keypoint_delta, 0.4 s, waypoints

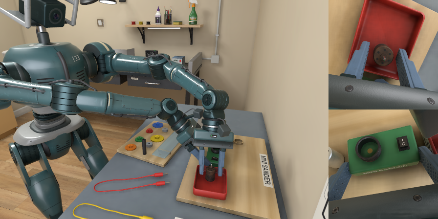R 149 430 627, 69 69 -22, -30 -1 -95, 103. L 135 420 521, -5 94 -34, -99 -1 14, 42. Base. Camera 469, 0 39 92, 100 1 0

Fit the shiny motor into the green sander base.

R500505500497500491503500510 L507462514487501508509501498 B500500500
